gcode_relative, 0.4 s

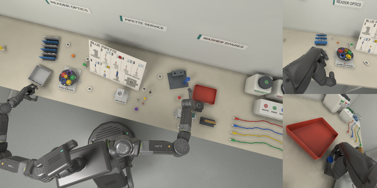R 123 -802 -1, 0 -1 -100, -35 -94 1, 10, tips 18 28 107, 18 63 108, 6 44 65, -10 40 58, -22 41 53. L 541 262 143, -13 -66 -74, -98 18 0, 28, tips 16 -17 106, 16 -77 108, 6 -44 74, -10 -40 66, -21 -40 59. Base. Camera 100 -350 1357, 17 -6 -98, -31 -95 0

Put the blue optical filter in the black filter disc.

T1 G91 G1 X0.9 Y-0.3 Z64.3 A0.0 B-0.1 C4.5 S0.0
T1 M100 (middle) 0.0 1.1 -2.7
T1 M100 (ring) -0.9 1.7 -1.8
T1 M100 (little) -0.3 0.8 -1.8
T2 G91 G1 X0.0 Y0.0 Z0.0 A0.0 B0.0 C0.0 S28.4
